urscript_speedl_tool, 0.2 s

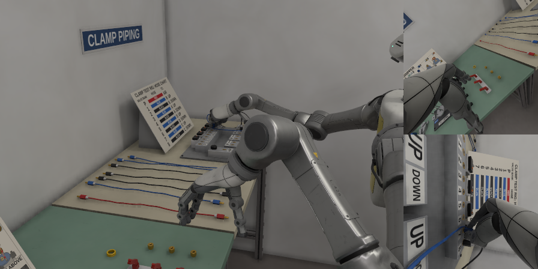R 55 550 1789, -24 66 71, -96 -6 -27, 0, tips 17 40 133, 17 62 135, 7 49 68, -11 47 60. L 25 417 677, 0 100 0, 89 0 -45, 104, tips 9 10 133, 25 -112 135, 7 -113 135, -11 -113 131. Base. Camera 1469, 0 32 95, 100 1 0

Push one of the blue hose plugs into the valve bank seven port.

speedl(in_tool([0.008, 0.002, 0.014, 0.00, 0.00, 0.00]), a=5) # right
rq_move(255) # right
set_thumb([0.000, 0.000, 0.000]) # right
set_index([0.000, 0.000, 0.000]) # right
set_middle([0.000, 0.000, 0.000]) # right
set_ring([0.000, 0.000, 0.000]) # right
speedl(in_tool([-0.002, 0.000, 0.001, 0.00, 0.00, 0.00]), a=5) # left
rq_move(0) # left
set_thumb([0.000, 0.000, 0.000]) # left
set_index([0.000, 0.000, 0.000]) # left
set_middle([0.000, 0.000, 0.000]) # left
set_ring([0.000, 0.000, 0.000]) # left
set_base([0.000, 0.000, 0.00])
